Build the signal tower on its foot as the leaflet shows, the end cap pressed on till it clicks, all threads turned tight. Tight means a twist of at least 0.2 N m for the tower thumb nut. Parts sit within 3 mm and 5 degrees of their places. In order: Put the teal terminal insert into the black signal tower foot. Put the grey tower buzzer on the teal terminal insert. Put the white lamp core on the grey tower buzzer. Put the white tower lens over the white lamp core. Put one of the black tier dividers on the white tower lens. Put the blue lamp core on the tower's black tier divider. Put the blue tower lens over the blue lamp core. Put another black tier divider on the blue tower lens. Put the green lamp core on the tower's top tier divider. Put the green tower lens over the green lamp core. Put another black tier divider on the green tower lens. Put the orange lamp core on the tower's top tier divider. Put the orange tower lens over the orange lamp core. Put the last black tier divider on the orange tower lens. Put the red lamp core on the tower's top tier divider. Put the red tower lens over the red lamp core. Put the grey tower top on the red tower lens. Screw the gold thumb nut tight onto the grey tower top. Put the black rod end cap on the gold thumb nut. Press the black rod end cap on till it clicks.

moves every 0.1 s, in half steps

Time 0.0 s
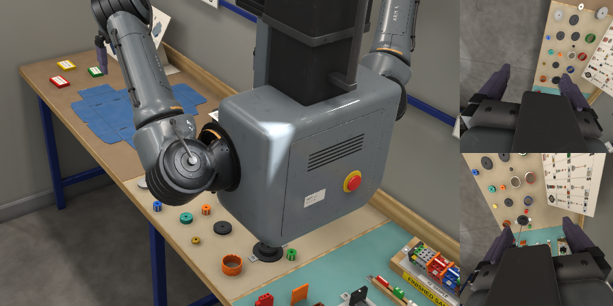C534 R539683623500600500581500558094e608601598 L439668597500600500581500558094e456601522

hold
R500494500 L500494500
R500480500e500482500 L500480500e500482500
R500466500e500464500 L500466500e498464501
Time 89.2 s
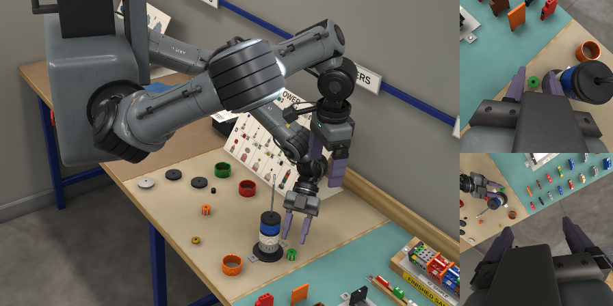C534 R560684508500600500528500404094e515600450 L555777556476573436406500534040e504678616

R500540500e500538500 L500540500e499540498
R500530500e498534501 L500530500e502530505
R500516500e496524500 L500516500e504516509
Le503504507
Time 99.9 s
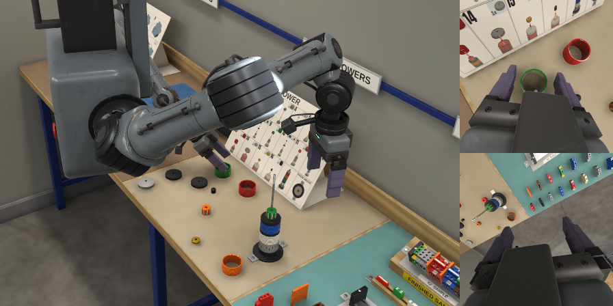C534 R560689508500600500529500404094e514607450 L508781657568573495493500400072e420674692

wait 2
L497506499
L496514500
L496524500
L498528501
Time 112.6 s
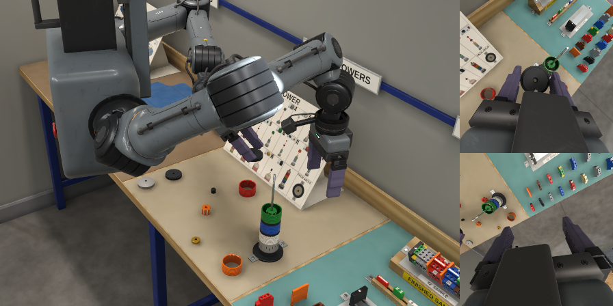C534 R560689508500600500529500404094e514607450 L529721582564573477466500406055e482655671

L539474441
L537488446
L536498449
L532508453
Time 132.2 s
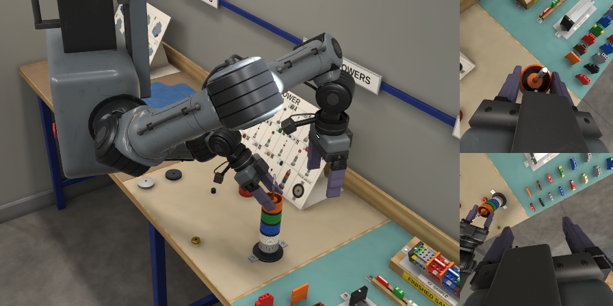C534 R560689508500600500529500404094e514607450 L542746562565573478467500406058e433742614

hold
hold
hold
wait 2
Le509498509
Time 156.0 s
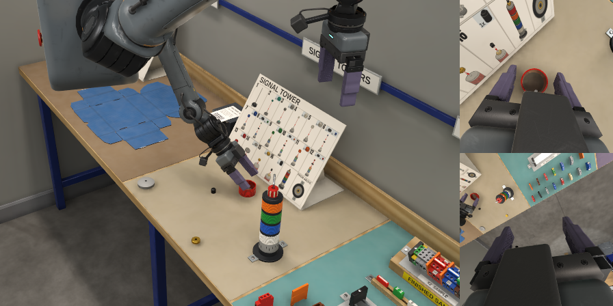C534 R560635508500600500529500404094e514553450 L529781632565573477467500406072e452663662

L497524499
L500526500
L502522499
L501514502500498500478
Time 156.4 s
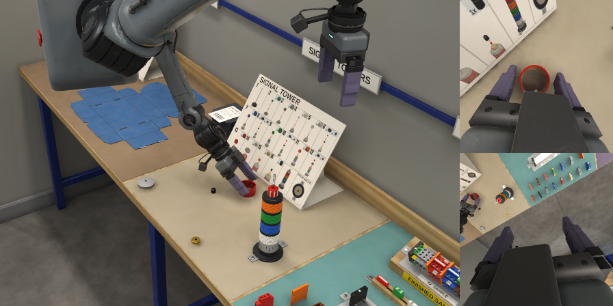C534 R560635508500600500529500404094e514553450 L528787632565573477467500406072e453668657

L501506502
L498504501
hold
hold
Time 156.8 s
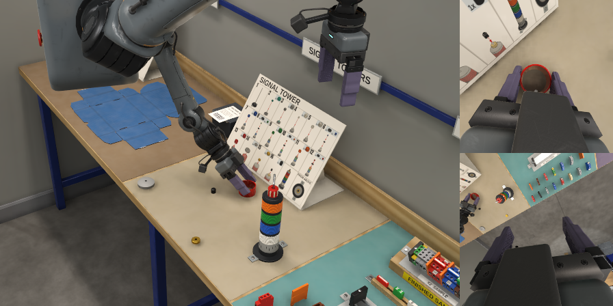C534 R560635508500600500529500404094e514553450 L528788632565573478468500405054e453668656

hold
L500500500500500500495
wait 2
L500488500
L499472498
L502446495e501458550
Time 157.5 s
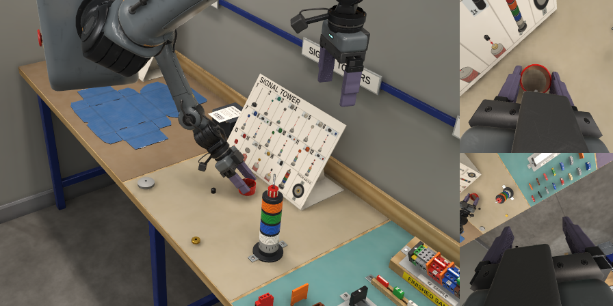C534 R560635508500600500529500404094e514553450 L528785632565573478468500405054e452666659

L505424482e500444559
L510414463e500446553
L511416442
L515418432
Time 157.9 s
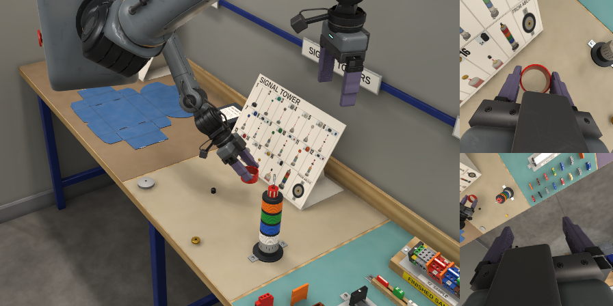C534 R560635508500600500529500404094e514553450 L530767624565573478468500405054e452655671

L517418431
L515418432e513472514
L515420430e519474509
L515420432
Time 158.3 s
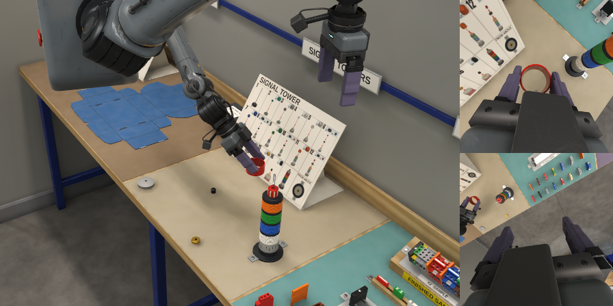C534 R560635508500600500529500404094e514553450 L533749609565573478468500405054e455649674

L515420432
L515420432
L515418430e532486492
L515418430
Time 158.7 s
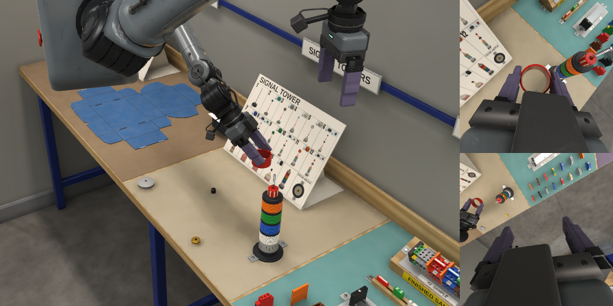C534 R560635508500600500529500404094e514553450 L536731593565573478468500405054e460646673

L515424432
L515438432
L515454432e544506465
L514476433e545512458
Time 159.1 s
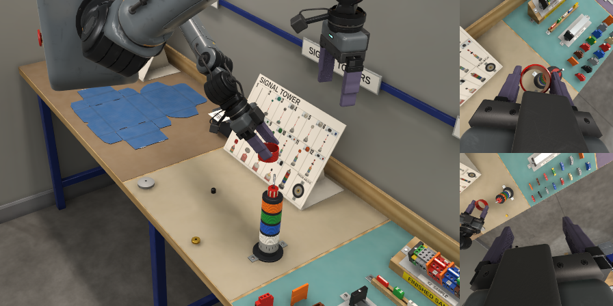C534 R560635508500600500529500404094e514553450 L539717578565573478468500405054e468646668

L513492437e539520454
L511506442e531522456
L510510449e525520458
L508510464e517514468
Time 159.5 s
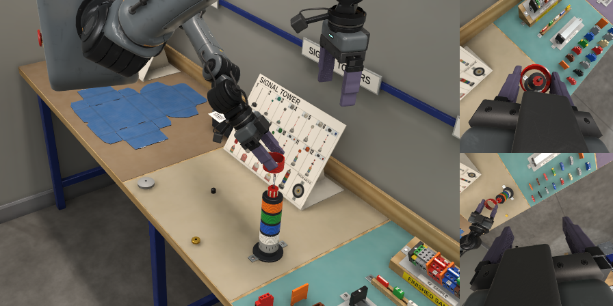C534 R560635508500600500529500404094e514553450 L541717565565573478468500405054e475650658

L504506479e511508480
L500502491
hold
hold
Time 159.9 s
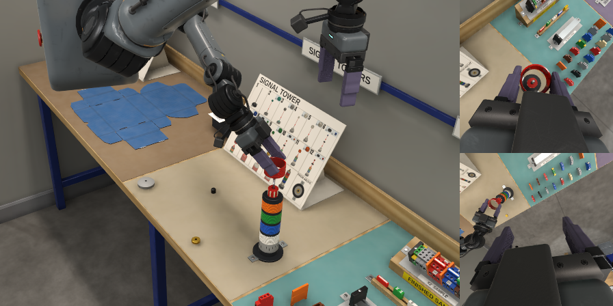C534 R560635508500600500529500404094e514553450 L542718562565573478468500405054e477651656

L500510500
L503522501
L500540500
L499552498
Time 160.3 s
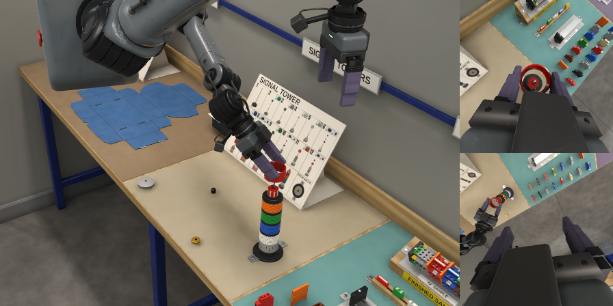C534 R560635508500600500529500404094e514553450 L542723562565573478468500405054e477653654

L499556498e504510485
L501550502e506508484
L501540502
L498530501
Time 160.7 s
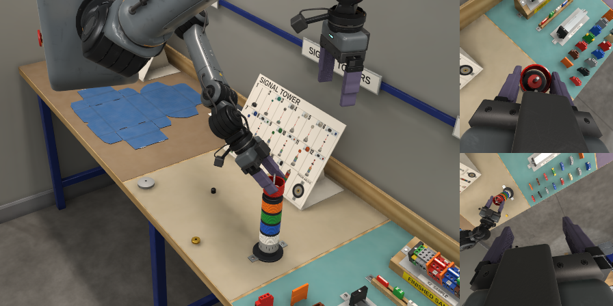C534 R560635508500600500529500404094e514553450 L542733562565573478468500405054e477655651

L498520501
L500512500500500500514
L500506500
L499502498
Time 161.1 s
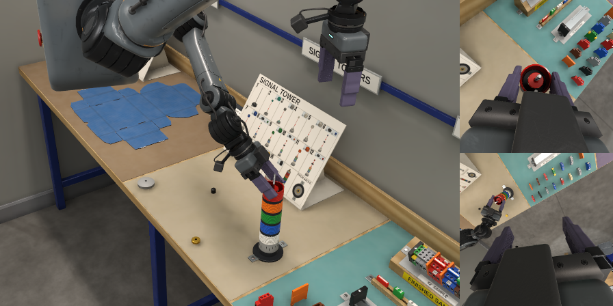C534 R560635508500600500529500404094e514553450 L542737562565573478468500405054e477656650

hold
L500500500
hold
hold
hold
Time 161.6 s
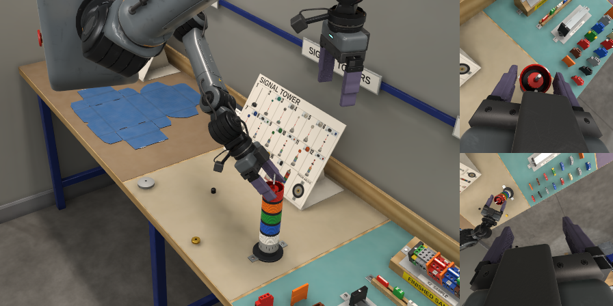C534 R560635508500600500529500404094e514553450 L542737562565573478468500405068e477656650

L488500503500500500504
L474500510
L449502518
L432504528e480490533
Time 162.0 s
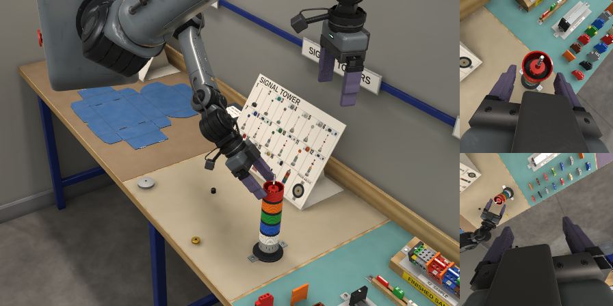C534 R560635508500600500529500404094e514553450 L534737565565573478468500405072e474656653

L420514540e476486539
L417522550e469490538
L418532557e460498538
L423536559e436514538
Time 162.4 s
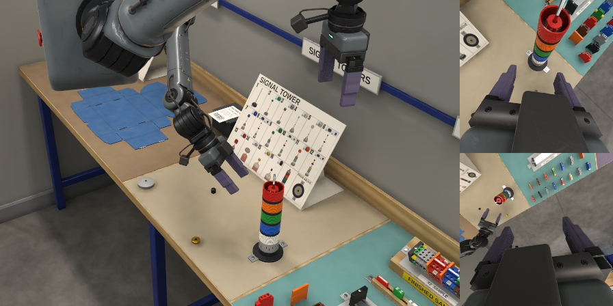C534 R560635508500600500529500404094e514553450 L516743577565573478468500405072e468654662

L427538561e412522539
L425540562e417516535
L428540563e417510531
L429538562e422504526
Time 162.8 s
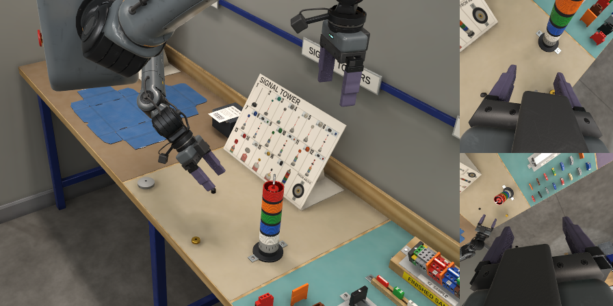C534 R560635508500600500529500404094e514553450 L500751591565573478468500405072e449658670

L426540564e423500524
L427540561500502500500e432498520
L425538562e446494517
L427538561e447494513
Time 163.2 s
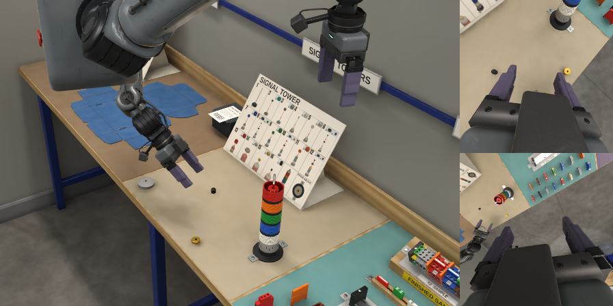C534 R560635508500600500529500404094e514553450 L485759603564573477467500406072e435657675

L427538561e442496508
L425538562
L428538563
L428538563
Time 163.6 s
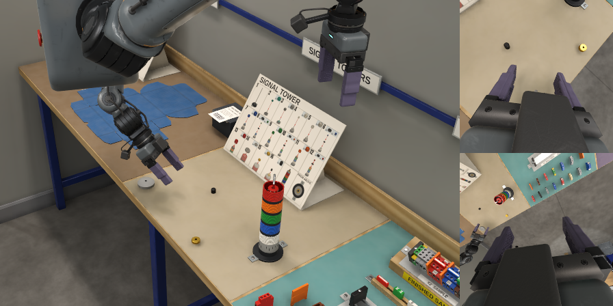C534 R560635508500600500529500404094e514553450 L467768619565573477467500406072e424655676

L427540561
L427540561
L433538556e481514487
L442538548
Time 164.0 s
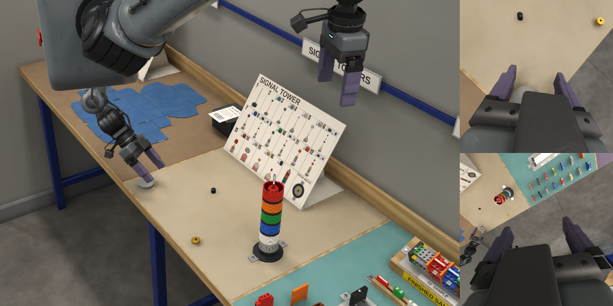C534 R560635508500600500529500404094e514553450 L453776631565573477467500406072e417657675

L457538537
L468534526
L481524517
L491516509
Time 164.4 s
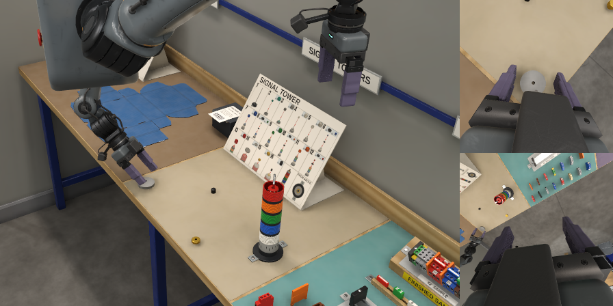C534 R560635508500600500529500404094e514553450 L446783637565573477467500406072e414662670

L495508504
hold
hold
L500512500
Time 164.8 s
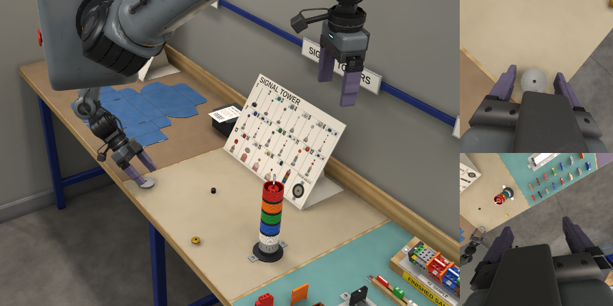C534 R560635508500600500529500404094e514553450 L445785638565573477467500406072e414662669

L498522501
L499524498
L500518500500500500478
L500512500
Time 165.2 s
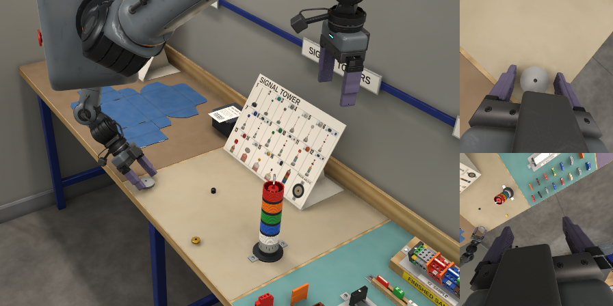C534 R560635508500600500529500404094e514553450 L445789638565573477467500406072e413666666

L498506501
hold
hold
hold
hold
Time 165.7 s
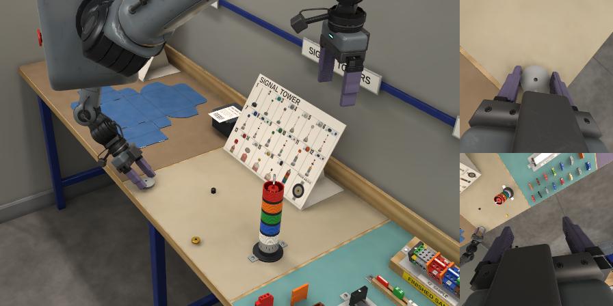C534 R560635508500600500529500404094e514553450 L445790638565573477467500406055e413667665

L500500500500500500494
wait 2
L500488500
L502472499
L507450497e510460542
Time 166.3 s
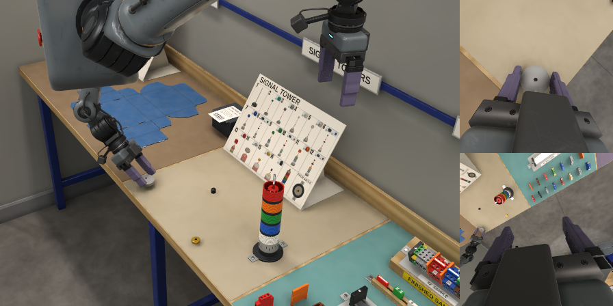C534 R560635508500600500529500404094e514553450 L446785637564573477467500406055e413664668

L518432487e514448551
L540430471500500500500e516450545
L558438454e519462533
L568444446e521472523
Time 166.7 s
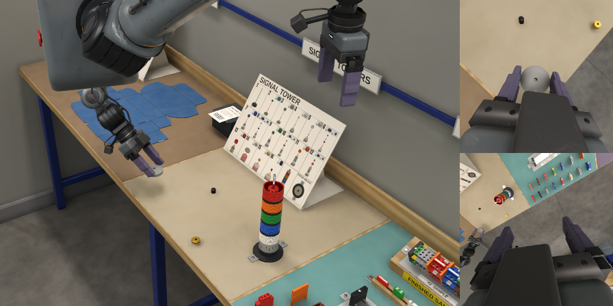C534 R560635508500600500529500404094e514553450 L453772631564573478467500406055e417654677

L570446447e512476517
L570446447e505482511
L570446447
L572448446
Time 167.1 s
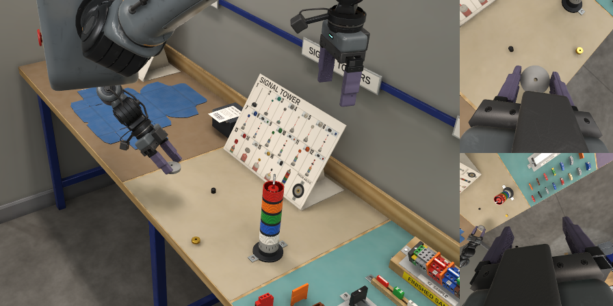C534 R560635508500600500529500404094e514553450 L471759618564573478467500406055e420650680

L572448446
L571448444
L570446447
L570446447
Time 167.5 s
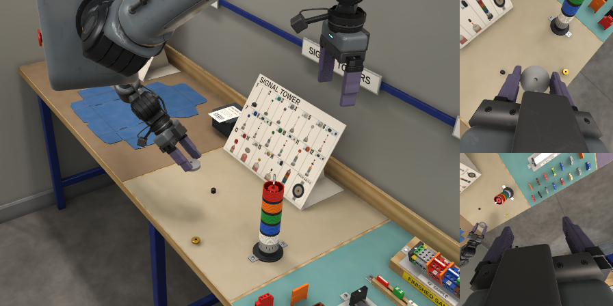C534 R560635508500600500529500404094e514553450 L486747606564573478467500406055e425650680

L570448447e545508493
L572448446
L570446447
L570446447
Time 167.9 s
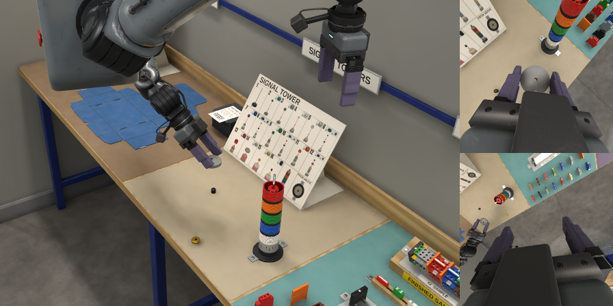C534 R560635508500600500529500404094e514553450 L500737595564573477467500406055e435652678

L570446447
L570448447e561508479
L569448445e566506475
L572448446
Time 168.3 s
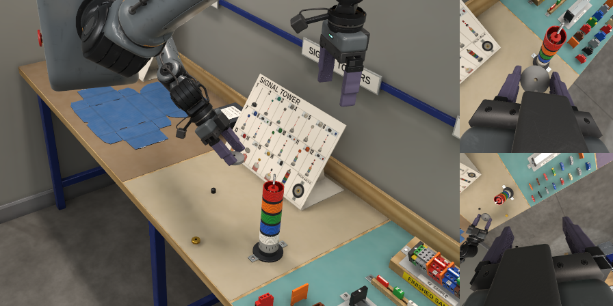C534 R560635508500600500529500404094e514553450 L517723581564573477467500406055e448653674

L568454447
L564466452
L559480456
L552494459
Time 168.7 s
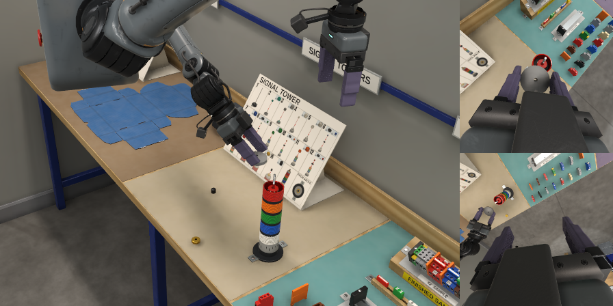C534 R560635508500600500529500404094e514553450 L530717572564573477467500406055e459657665

L548504461
L544508465e537512459
L537510470
L527510481
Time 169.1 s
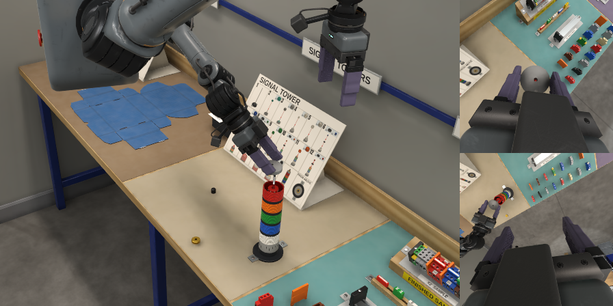C534 R560635508500600500529500404094e514553450 L541719563564573477467500406055e466660656

L514508487
L506502495
hold
hold
hold
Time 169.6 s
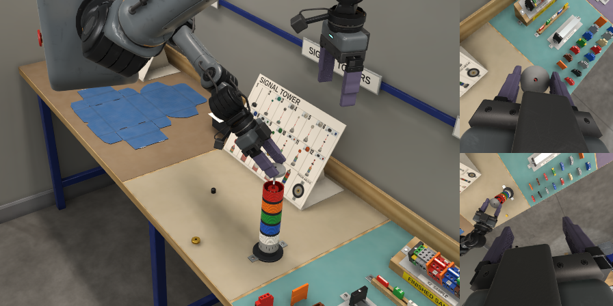C534 R560635508500600500529500404094e514553450 L542719562564573477467500406055e468661654

L500508500
L500516500
L500526500
L501534502
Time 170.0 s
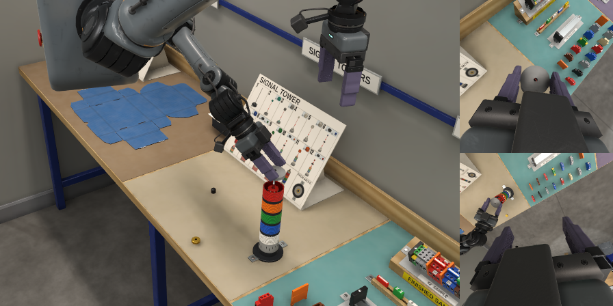C534 R560635508500600500529500404094e514553450 L542723562564573477467500406055e468661654

L500540500
L500538500
L500530500e506502493
L500518500500500500513
